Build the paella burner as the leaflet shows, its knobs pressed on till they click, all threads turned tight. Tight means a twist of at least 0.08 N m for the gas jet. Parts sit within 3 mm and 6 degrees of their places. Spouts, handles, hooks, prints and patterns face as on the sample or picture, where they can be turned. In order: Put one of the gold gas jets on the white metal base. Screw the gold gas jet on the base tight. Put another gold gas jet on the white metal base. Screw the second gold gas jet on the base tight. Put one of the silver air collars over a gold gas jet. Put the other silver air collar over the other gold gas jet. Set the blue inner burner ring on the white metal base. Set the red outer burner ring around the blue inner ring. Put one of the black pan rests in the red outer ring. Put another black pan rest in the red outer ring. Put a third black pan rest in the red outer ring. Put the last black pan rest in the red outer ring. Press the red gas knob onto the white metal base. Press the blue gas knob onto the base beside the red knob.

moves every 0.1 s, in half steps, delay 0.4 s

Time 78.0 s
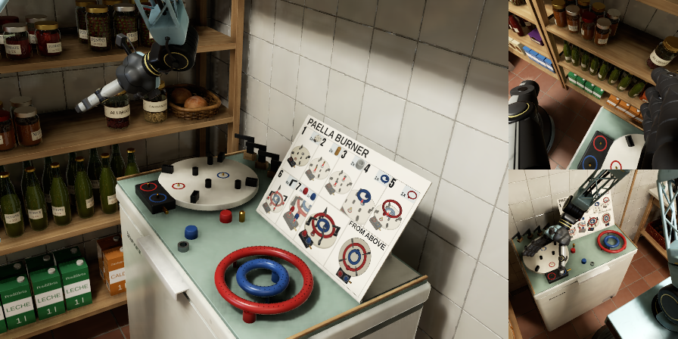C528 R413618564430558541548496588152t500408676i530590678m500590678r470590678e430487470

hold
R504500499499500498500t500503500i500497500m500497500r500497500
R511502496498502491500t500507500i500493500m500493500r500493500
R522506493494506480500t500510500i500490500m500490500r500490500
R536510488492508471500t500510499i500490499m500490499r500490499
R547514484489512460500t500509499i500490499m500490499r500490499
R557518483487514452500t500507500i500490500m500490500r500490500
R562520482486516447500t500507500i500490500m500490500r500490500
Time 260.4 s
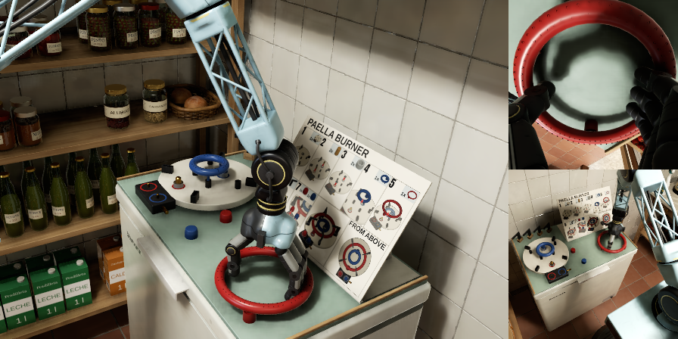C528 R514685473497600501595503470117t500431678i530568679m500571679r470568679e456517480

R500500500500500500500t500484497i500504498r500504499
Rt500480494i500503497r500502498
hold
hold
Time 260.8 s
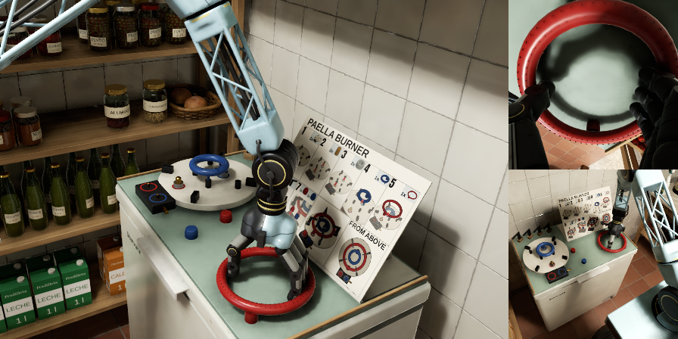C528 R515685472497600501595503470120t500430679i530572679m500574679r470572678e456517480

hold
hold
hold
hold
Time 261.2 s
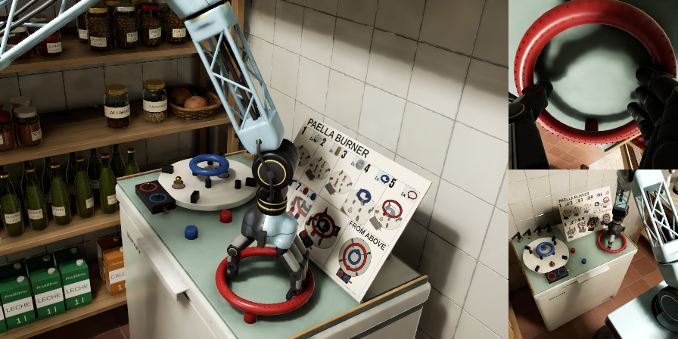C528 R515685472498600500595502470125t500425678i530566677m500574679r470566678e456517480

R500496500t500492499i500505501m500501499r500506500
R500492500i500504502m500502499r500508501
R500488500m500503498r500509500
R500478500t500489497i500508500m500502499r500512498
R500470498t500486496i500511499m500502500r500513497
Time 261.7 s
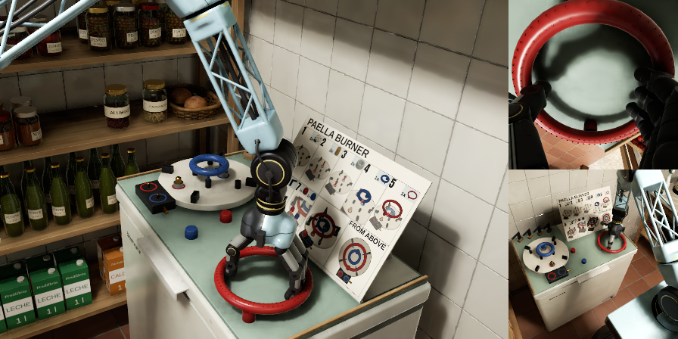C528 R515685473498600501595502470125t500425678i530565678m500573679r470566678e455517480

R500460498t500483495i500513497m500501501r500514496
R500456500
R500458502t500488497i500502498m500499500r500501499
R500470502t500485495i500504497r500503499
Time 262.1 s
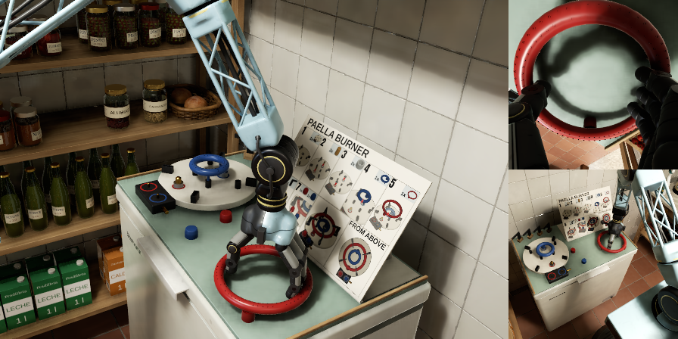C528 R515681473497600501595503470127t500425679i530568680m500575677r470569679e454515480

R500482500t500482494i500507497r500505499
Rt500480493i500512497m500502500r500509499
Rt500480492i500517496m500505499r500514498
Rt500479492i500519496m500508499r500517497
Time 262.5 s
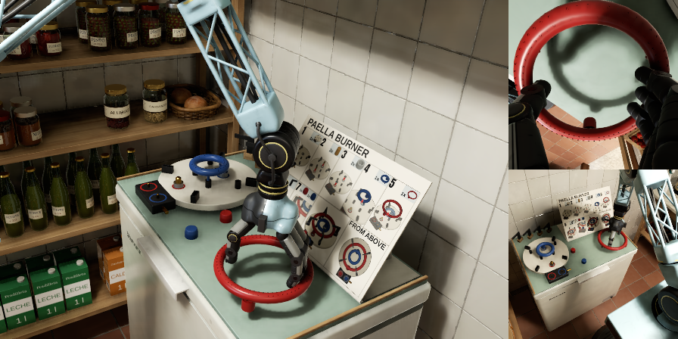C528 R515674473497600501595503470127t500422678i530565678m500572678r470566678e450510479

Rt500478491i500520496m500510498r500519496
R500492500
R500484500t500490498i500506501m500502500r500505499
R500472500t500489497m500502499r500506499
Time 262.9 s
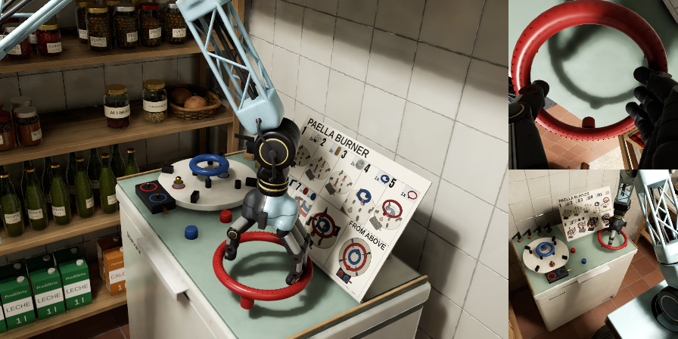C528 R515674473497600501595503470127t500423678i530566678m500573678r470567679e450510480

R500460502t500488497i500506501r500508498
R495450511500502500500t500485496i500510500r500511498
R490444524500504500500t500483495i500513498m500503499r500513498
R485448540500508500500t500481493i500516495m500504499r500515497
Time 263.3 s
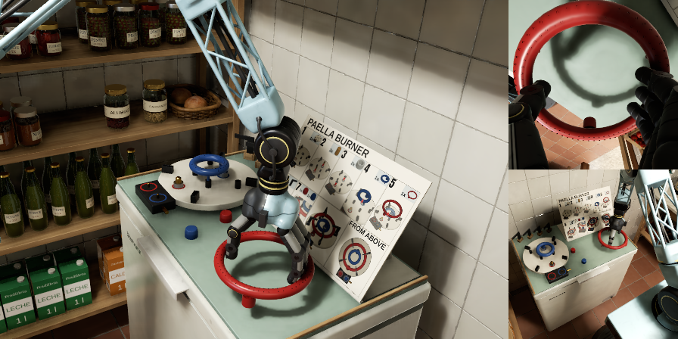C528 R515672473497600501595503470127t500424678i530567679m500574678r470567679e449509479

R481452553498510500500
R475466570498512501500e454488549
R470478585498514500500e451496558
R465490597498516500500
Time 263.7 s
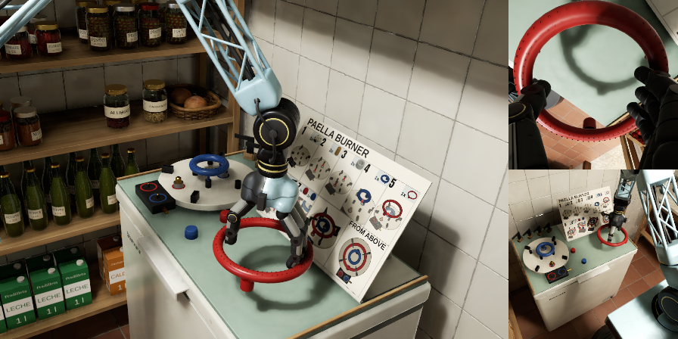C528 R513662477498600501594503467127t500424679i530567680m500574678r470568679e442503481

R464494600498518500500
R464496602500518500500
R464496602500518500500
R464496602500516500500
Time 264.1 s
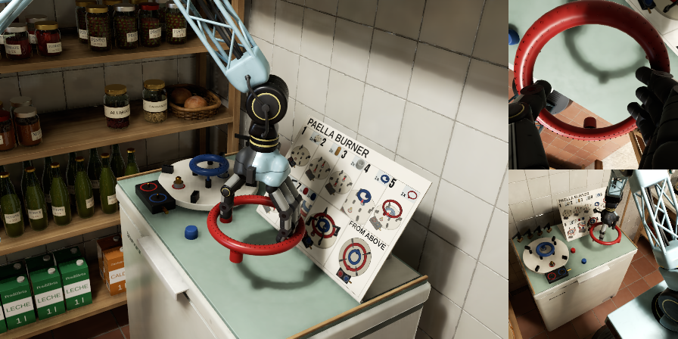C528 R508658492498600500591502458127t500425678i530568679m500575678r470568679e433501492

R464496602498516500500
R464498602498516500500
R464496602500518498500
R464494602500518498500e448520554
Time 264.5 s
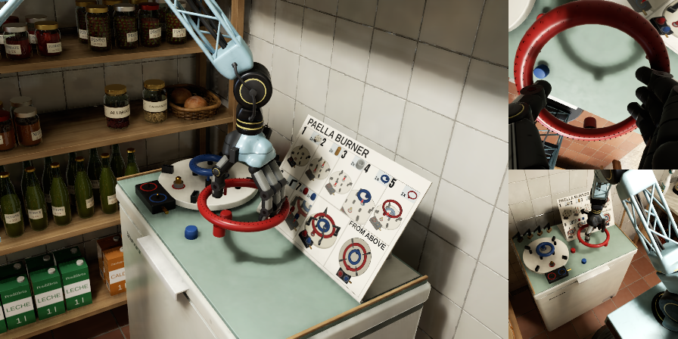C528 R500657513498600500584502446127t500425678i530568679m500575678r470568679e424503503

R464496602500518498500
R464496602498516500500
R464496602500516500500
R464496600500518500500
